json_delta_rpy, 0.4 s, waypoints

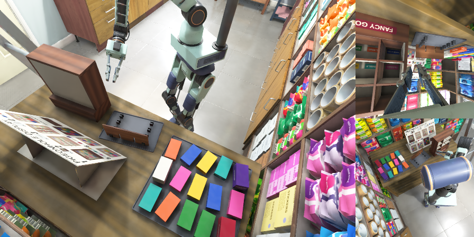R 524 49 1022, 55 76 -35, -84 47 -29, 19. Base. Camera 640 775 1656, -35 -46 -82, -85 52 7

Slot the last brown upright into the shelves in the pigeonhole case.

{"arm": {"position": {"x": -16.5, "y": 85.6, "z": -7.6}, "rotation": {"roll": -20.8, "pitch": 4.5, "yaw": 15.2}}}
